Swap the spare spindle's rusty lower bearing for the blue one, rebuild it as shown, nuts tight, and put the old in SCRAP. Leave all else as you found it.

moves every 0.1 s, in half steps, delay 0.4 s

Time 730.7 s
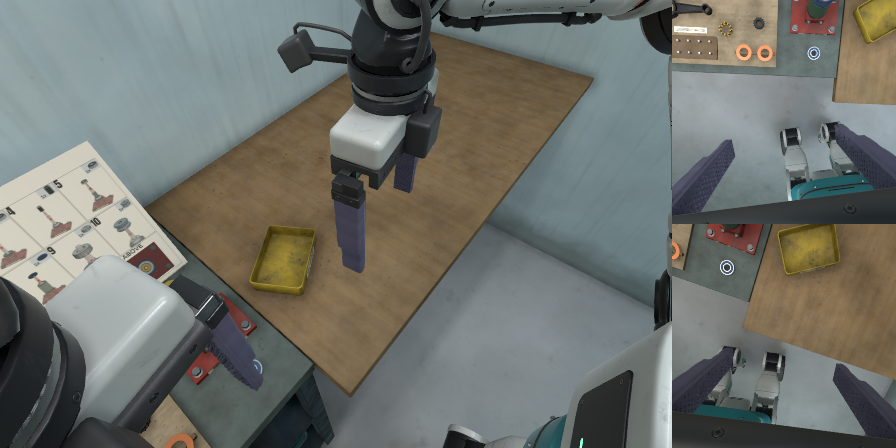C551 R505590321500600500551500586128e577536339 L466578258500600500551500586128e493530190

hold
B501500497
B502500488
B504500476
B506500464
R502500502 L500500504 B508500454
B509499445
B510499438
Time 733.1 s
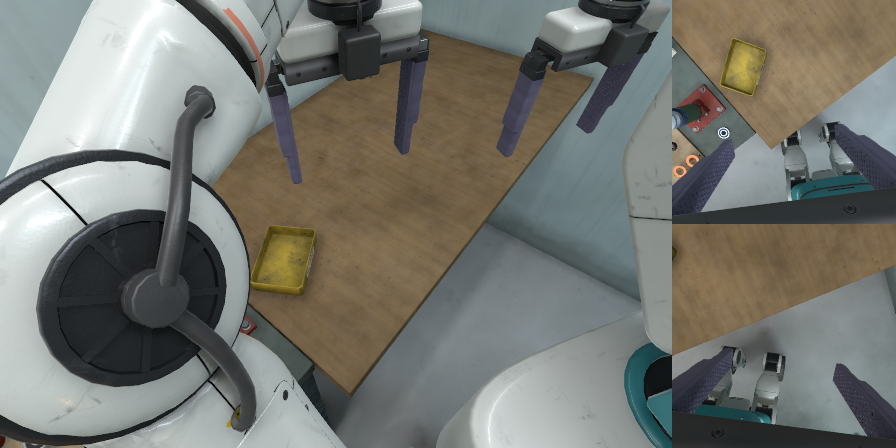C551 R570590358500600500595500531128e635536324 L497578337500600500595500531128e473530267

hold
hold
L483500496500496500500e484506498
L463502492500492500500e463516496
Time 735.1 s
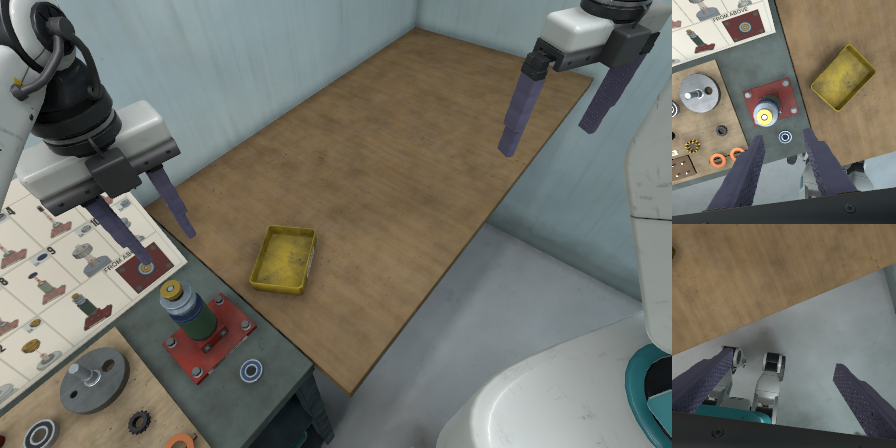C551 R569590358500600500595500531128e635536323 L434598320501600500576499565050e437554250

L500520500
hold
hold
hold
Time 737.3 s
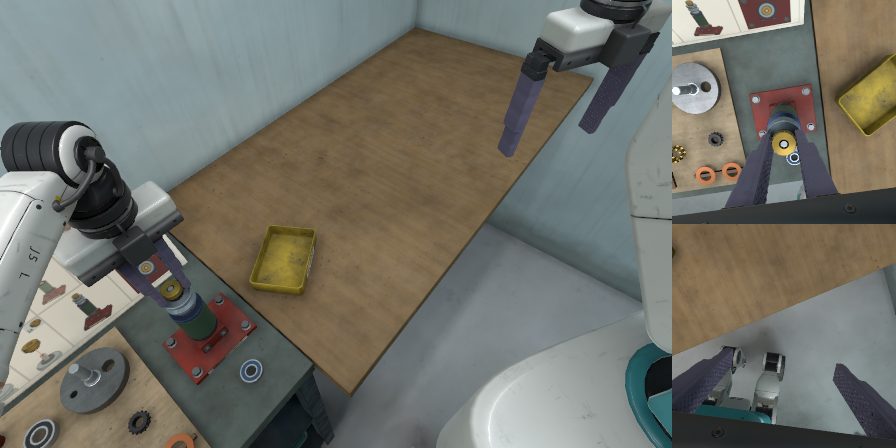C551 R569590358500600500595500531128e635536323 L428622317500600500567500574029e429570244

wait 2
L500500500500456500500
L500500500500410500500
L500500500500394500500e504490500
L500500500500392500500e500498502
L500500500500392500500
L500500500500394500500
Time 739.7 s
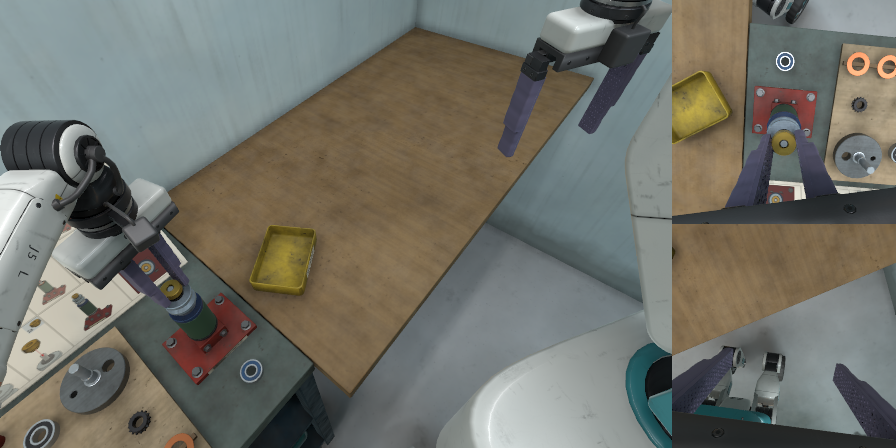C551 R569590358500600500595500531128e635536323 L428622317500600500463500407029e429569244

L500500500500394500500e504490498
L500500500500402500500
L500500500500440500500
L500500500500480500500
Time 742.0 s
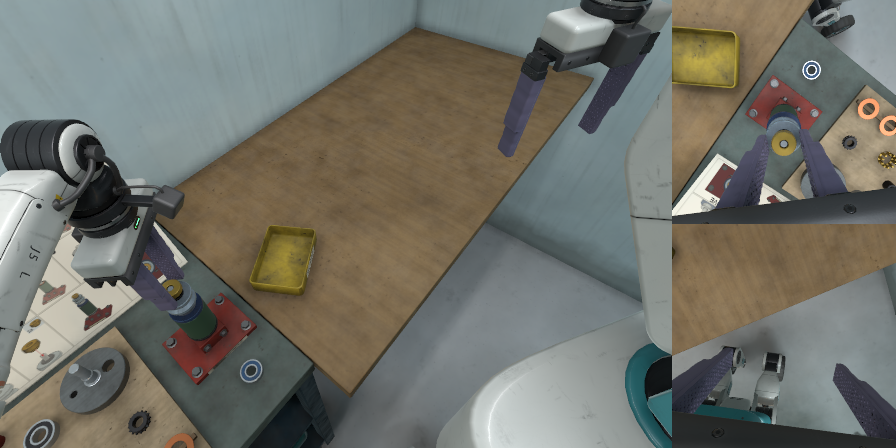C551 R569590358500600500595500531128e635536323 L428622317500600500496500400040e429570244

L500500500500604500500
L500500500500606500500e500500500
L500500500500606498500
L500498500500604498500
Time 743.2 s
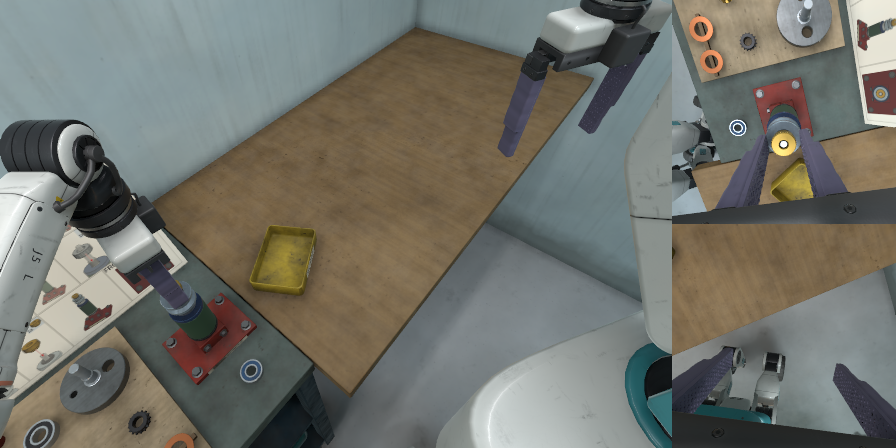C551 R569590358500600500595500531128e635536323 L428621317500600500439500579040e427574245

L500500500500606500500
L500500500500598500500
L500500500500560500500
L500500500
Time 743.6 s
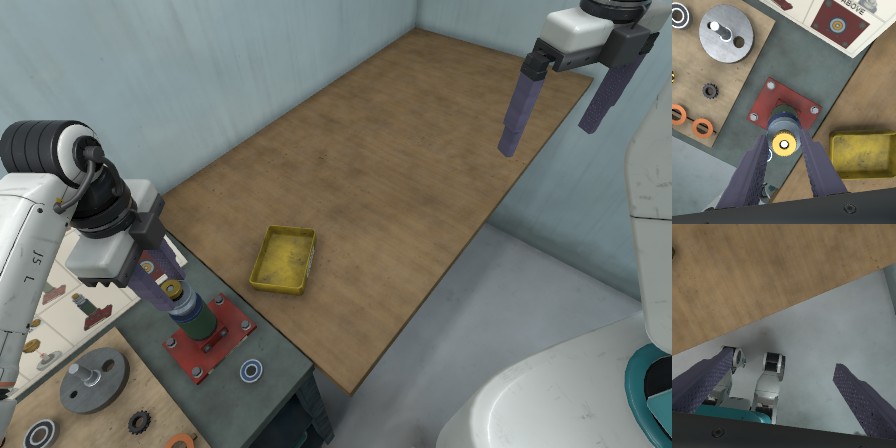C551 R569590358500600500595500531128e635536323 L428621317500600500516500599040e427575245

hold
L500500500498500500460
hold
hold
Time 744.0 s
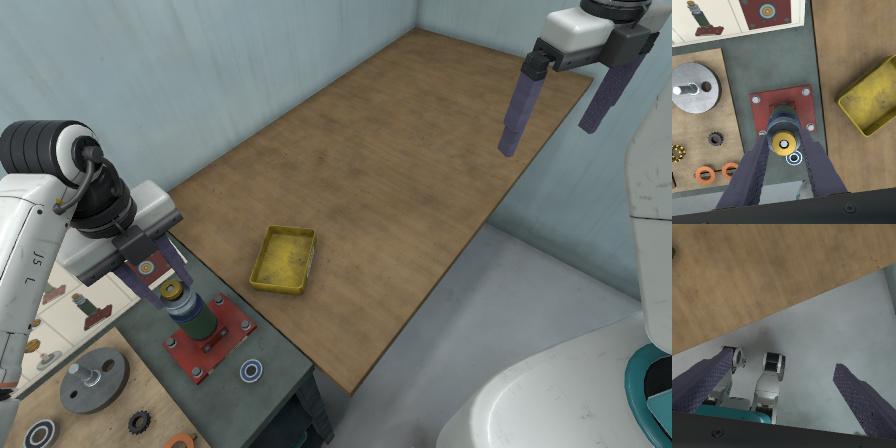C551 R569590358500600500595500531128e635536323 L428621317500600500567500574040e427576245

hold
hold
hold
L500500500500492500500
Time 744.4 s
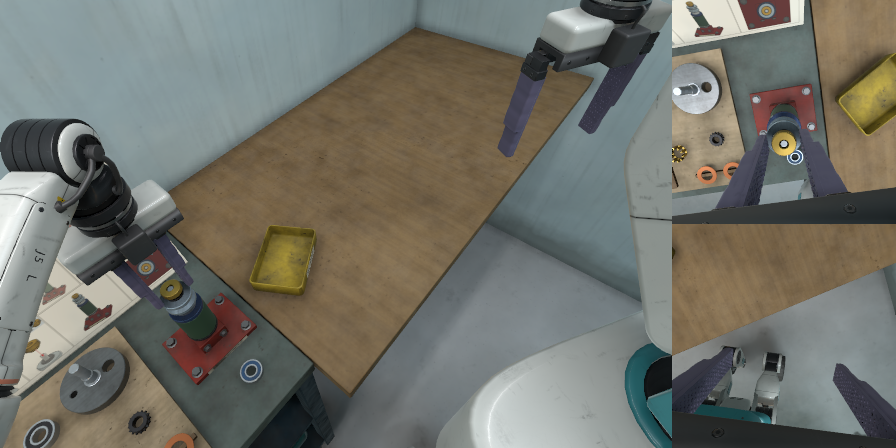C551 R569590358500600500595500531128e635536323 L428621317500600500567500574030e427576246

L500500500500454500500e502492496
L500500500500414500500
L500500500500398500500
L500500500500396500500
L500500500500394500500e502494496
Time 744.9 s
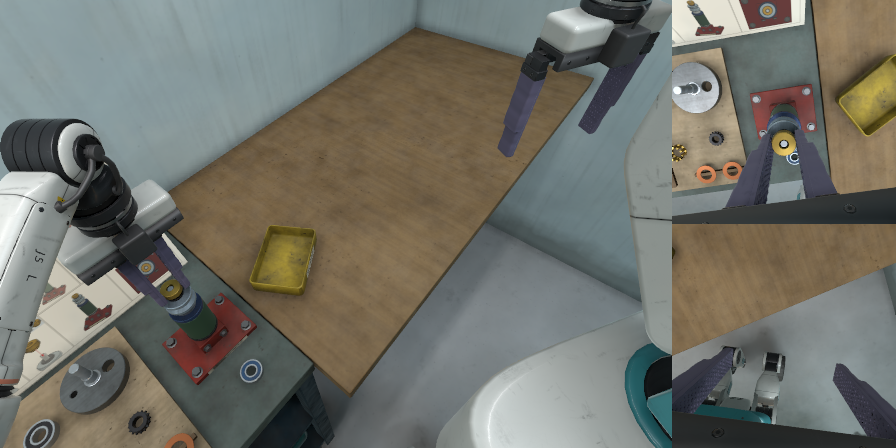C551 R569590358500600500595500531128e635536323 L428621317500600500562500579028e427575246

L500500500500394502500
L500500500500394502500
L500500500500394500500
L500500500500396500500e504490496
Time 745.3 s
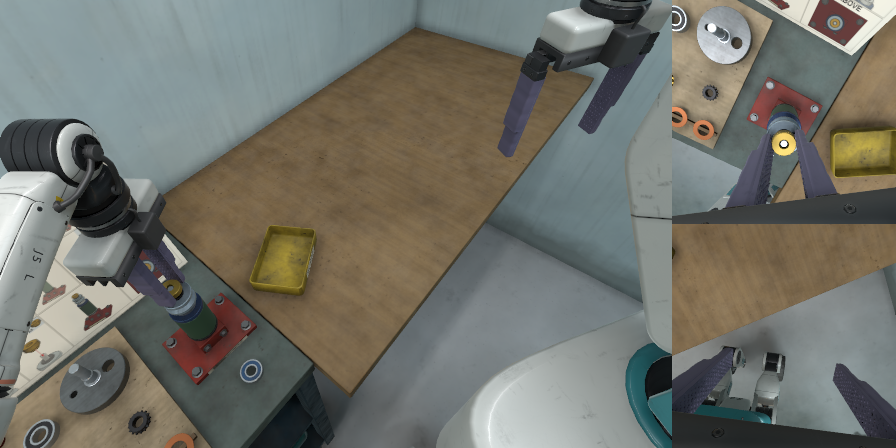C551 R569590358500600500595500531128e635536323 L428621317500600500499500600028e427575245

L500500500500396500500
L500500500500394500500
L500500500500394500500
L500500500500394502500
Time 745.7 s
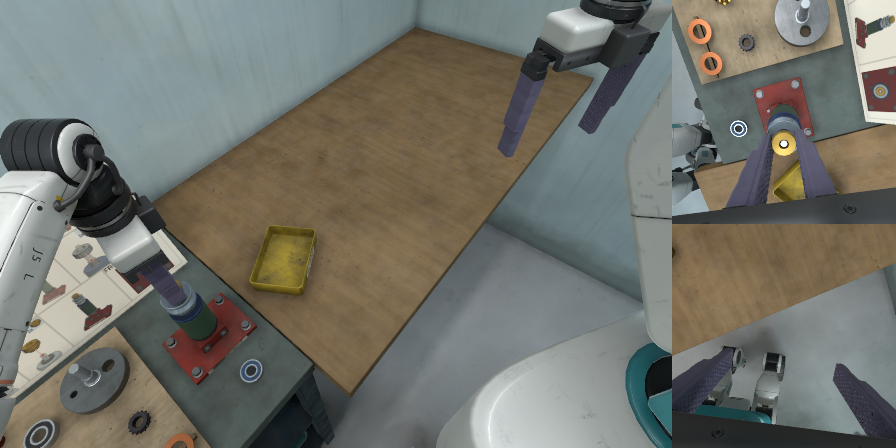C551 R569590358500600500595500531128e635536323 L428621317500600500420500560028e428573245

L500500500500394502500e504488498
L500500500500396500500
L500500500500396500500
L500500500500394500500
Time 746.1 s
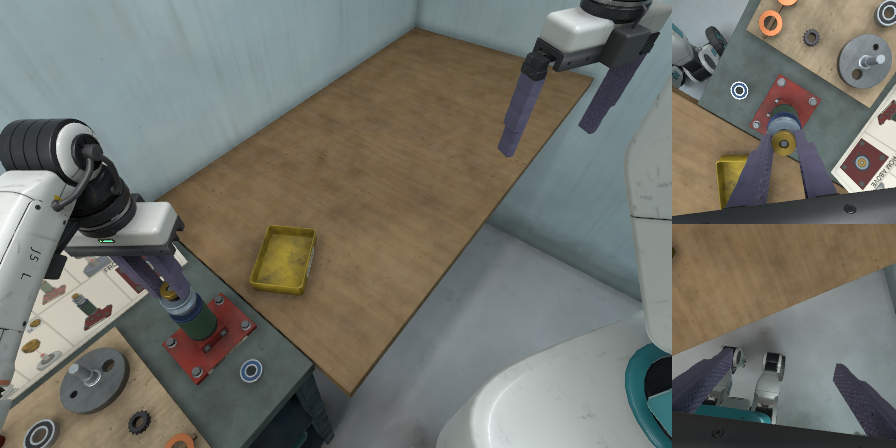C551 R569590358500600500595500531128e635536323 L428621317501600500400501493028e428573245

L500500500500394500500e504488500
L500500500498394500500
L500500500498394500500
L500500500500394500500
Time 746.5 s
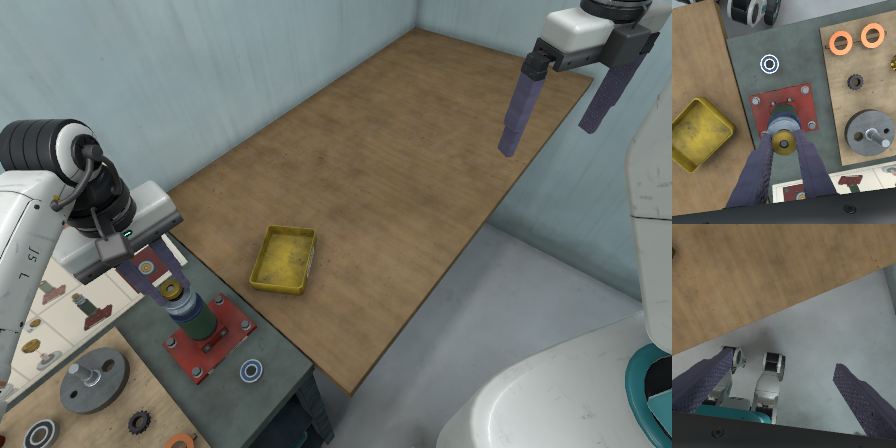C551 R569590358500600500595500531128e635536323 L428621317500600500436500423028e428571244

L500500500500396500500
L500500500498396500500e504488502
L500500500498402500500
L500500500500438500500
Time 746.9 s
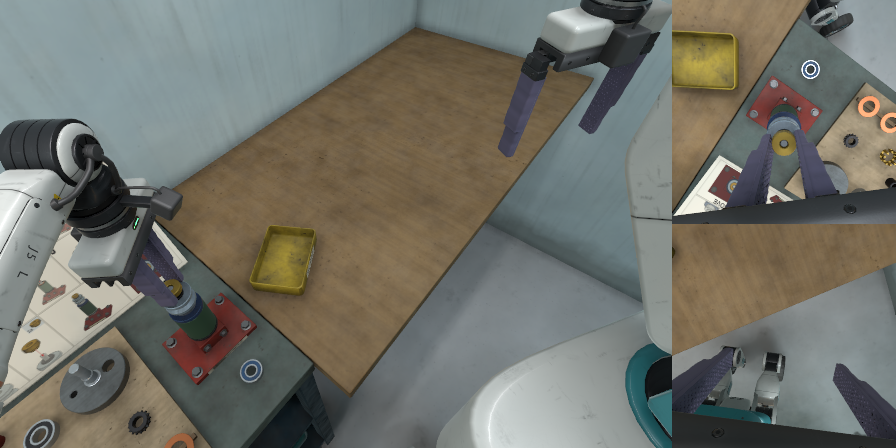C551 R569590358500600500595500531128e635536323 L428621317500600500513500401028e429570244

hold
hold
hold
L500500500500500500512
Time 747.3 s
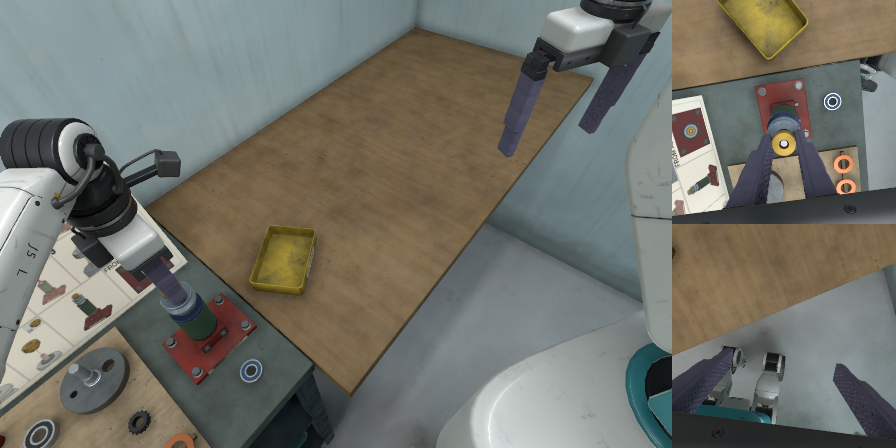C551 R569590358500600500595500531128e635536323 L428621317500600500579500439028e429568244

hold
hold
hold
L500500500500524500500
L500500500500568500500
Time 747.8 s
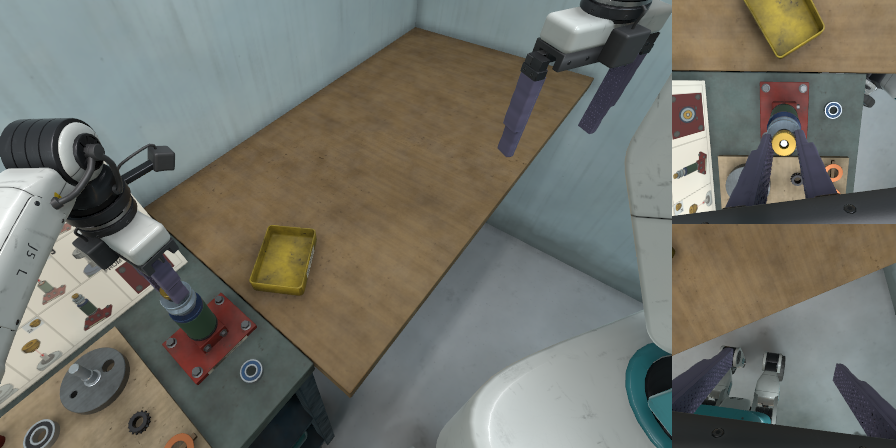C551 R569590358500600500595500531128e635536323 L428621317500600500585500447029e429568244

L498500500500596500500e498504502
L500500500500604500500
L500500500500606500500
L500502500500606500500
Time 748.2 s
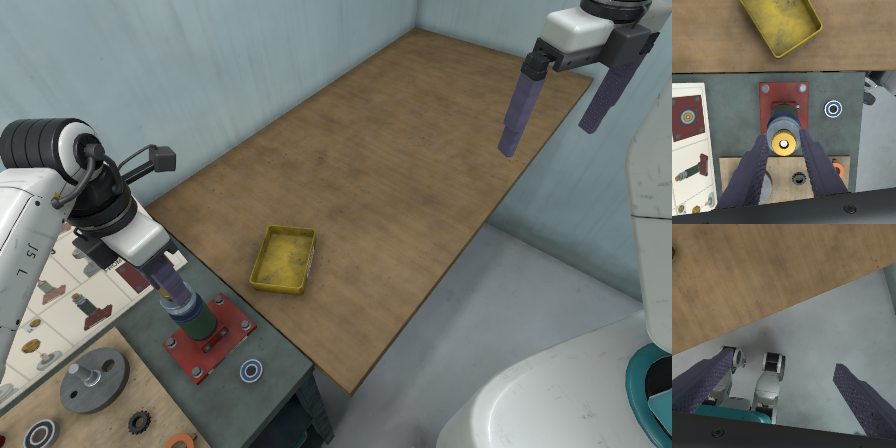C551 R569590358500600500595500531128e635536323 L428621317500600500580500441040e429568244

L500500500500604500500e500502500
L500500500500604500500
L500500500500606500500
L500500500500606500500
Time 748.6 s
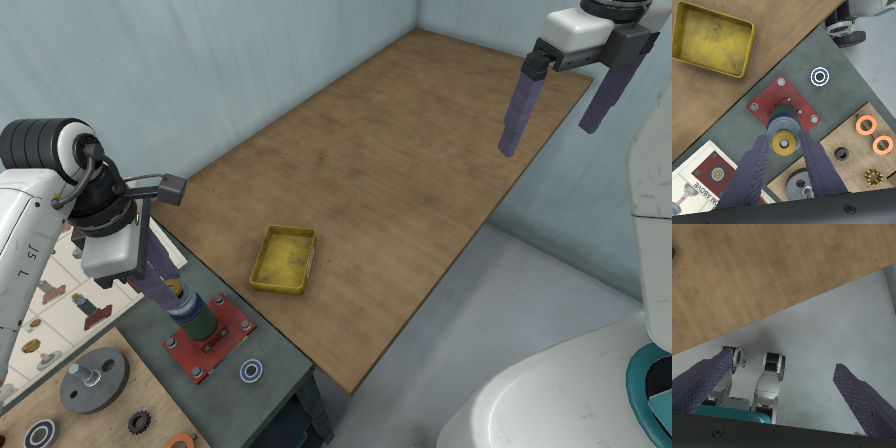C551 R569590358500600500595500531128e635536323 L428621317500600500506500400040e428571244

L500500500500606500500e500500500
L500500500500606500500
L500500500500604500500
L500500500500604500500
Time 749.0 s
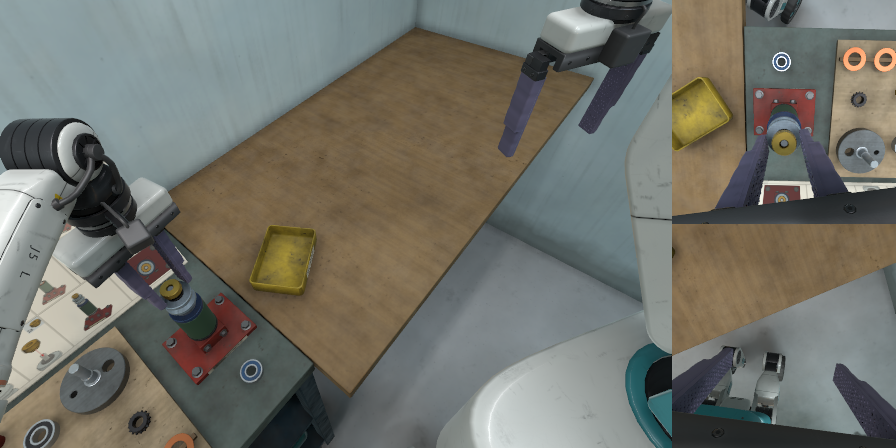C551 R569590358500600500595500531128e635536323 L428621317500600500439500421040e428571244

L500500500500606500500
L500500500500606500500e500502500
L500500500500604498500
L500500500500604500500
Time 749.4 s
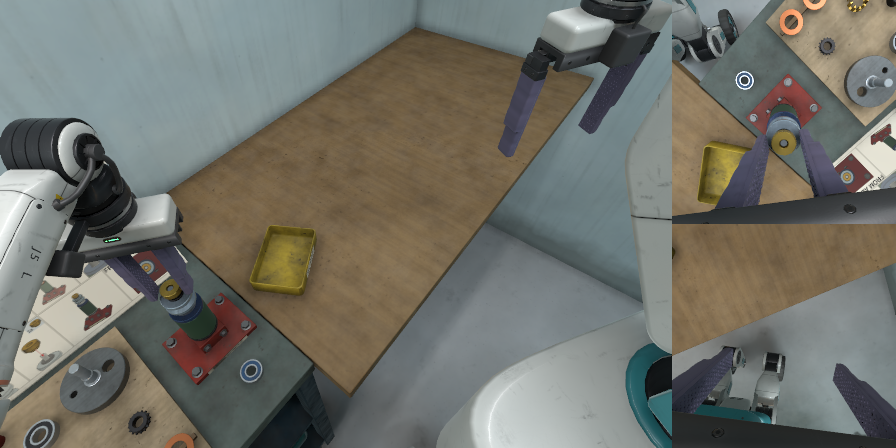C551 R569590358500600500595500531128e635536323 L428621317500600500401500490040e428572245

L500502500500606500500
L500500500500606500500e500498502
L500500500500604500500
L500498500500606500500
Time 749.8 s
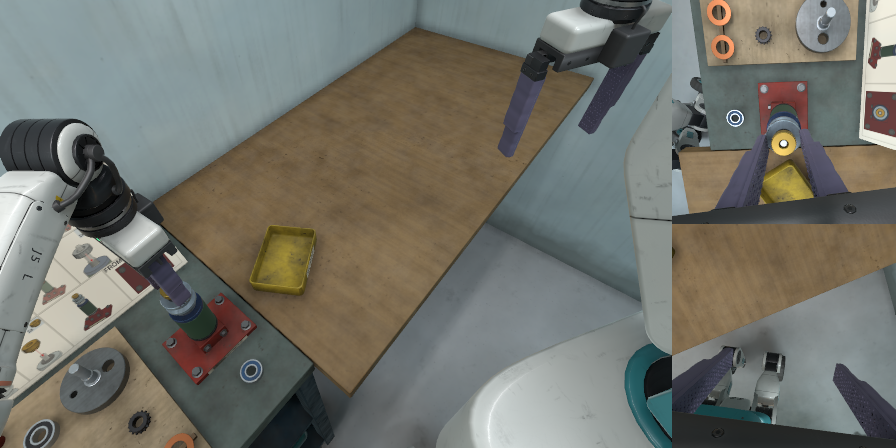C551 R569590358500600500595500531128e635536323 L428621317500600500431500573040e427574245

L500500500498606500500
L500500500500604500500
L500500500500580500500e500498500
L500500500500538500500
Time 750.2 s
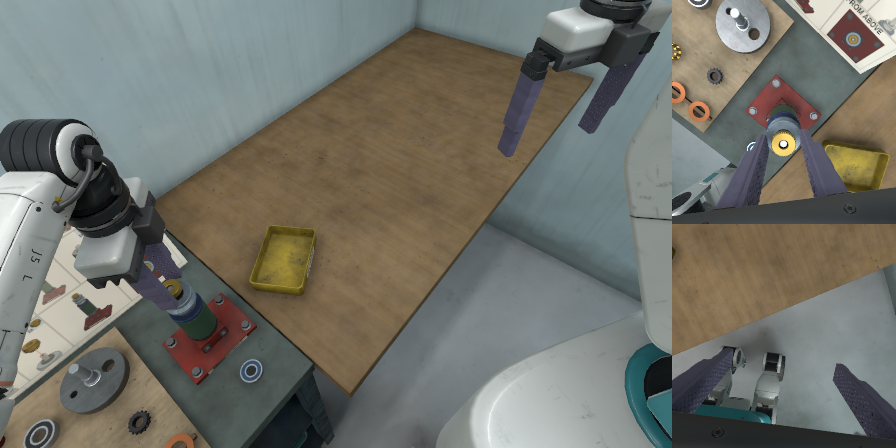C551 R569590358500600500595500531128e635536323 L428621317500600501496500600040e427574245

L500500500
hold
L500500500500500500460
hold
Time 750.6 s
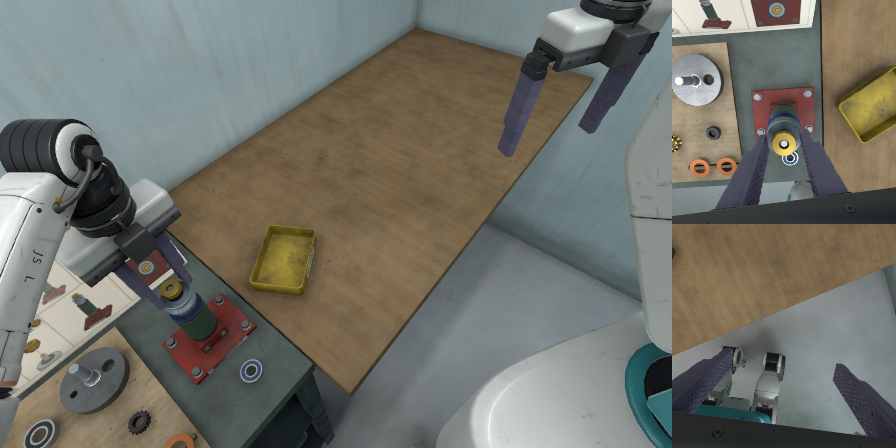C551 R569590358500600500595500531128e635536323 L428621317500600500564500577040e427576245

hold
hold
hold
hold
L500500500500474500500
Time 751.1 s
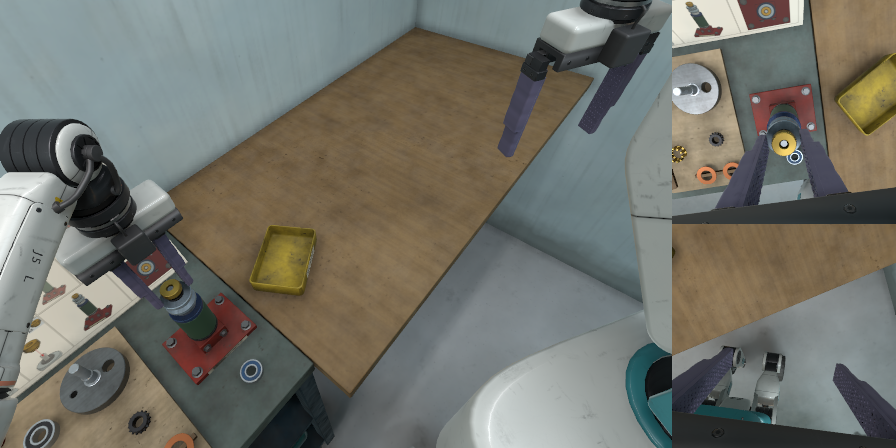C551 R569590358500600500595500531128e635536323 L428621317500600500567500574040e427575245

L500500500500432500500
L500500500500404500500
L500500500500396500500e502492500
L500500500500394500500
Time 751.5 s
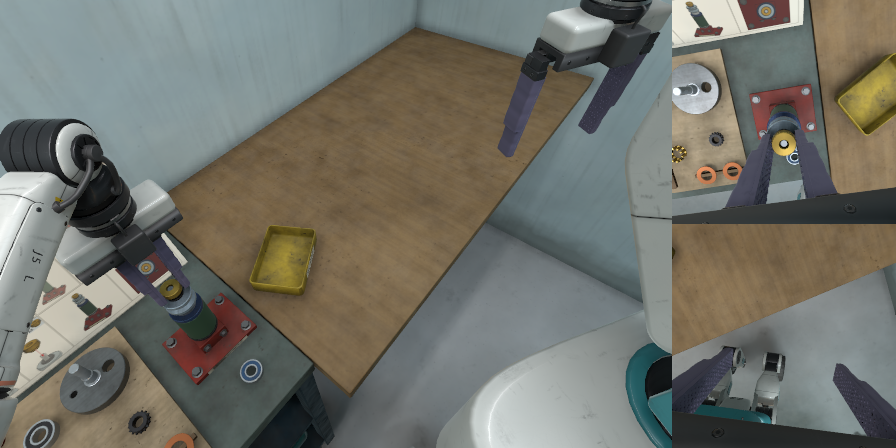C551 R569590358500600500595500531128e635536323 L428621317500600500565500576028e427575245

L500500500500394500500
L500500500500396500500
L500500500500396500500e504488500
L500500500500394500500
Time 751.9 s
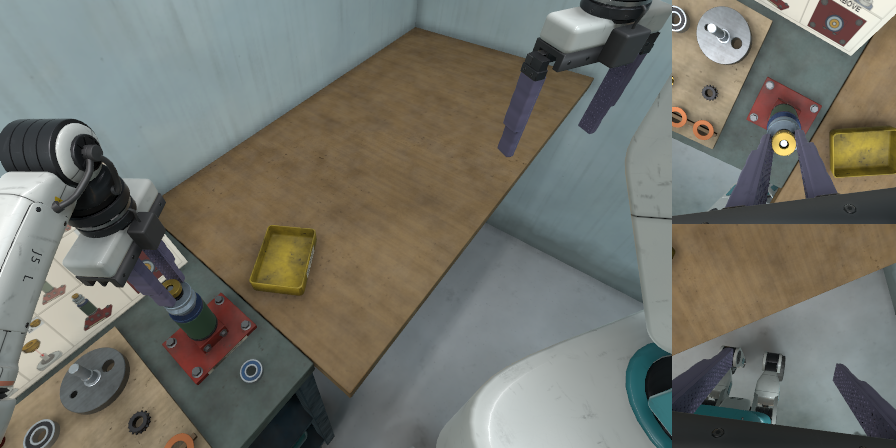C551 R569590358500600500595500531128e635536323 L428621317500600500499500600028e427575245

L500500500500394500500
L500500500500394500500
L500500500500394500500
L500500500500394500500e502492502
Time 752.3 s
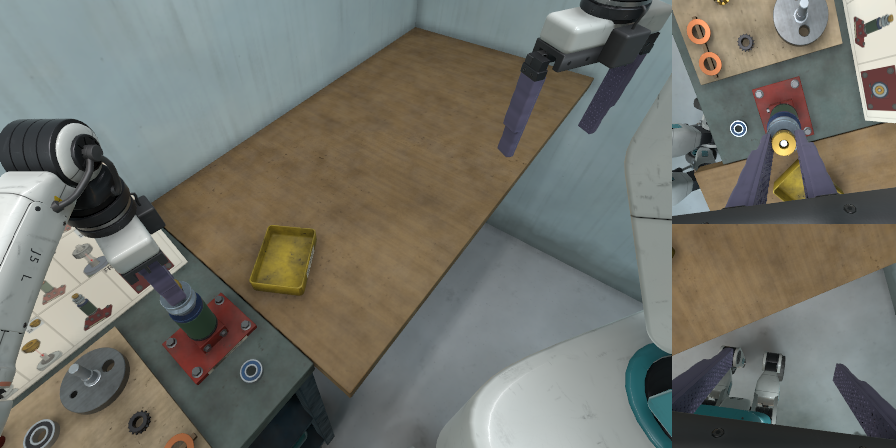C551 R569590358500600500595500531128e635536323 L428621317500600500427500568028e427573245

L500500500500394500500
L500500500500396500500
L500500500500396500500e504488500
L500500500500394500500
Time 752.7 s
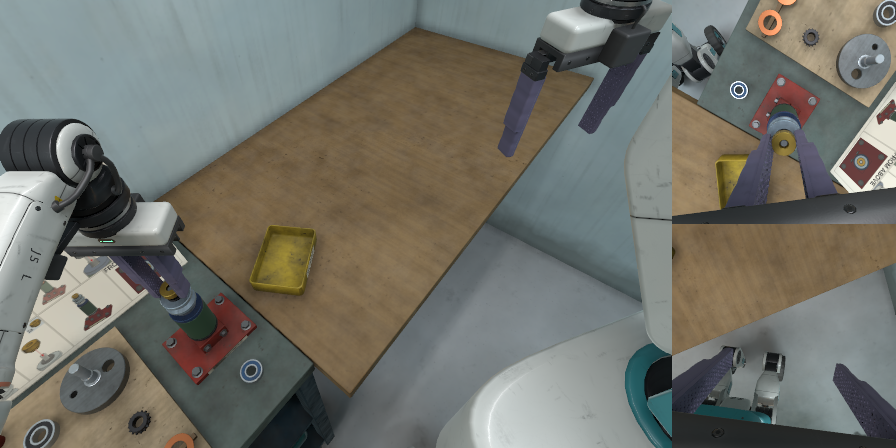C551 R569590358500600500595500531128e635536323 L428621317500600500400500493028e428573245

L500500500500394500500
L500500500500394500500
L500500500500394500500
L500500500500396500500e504488498
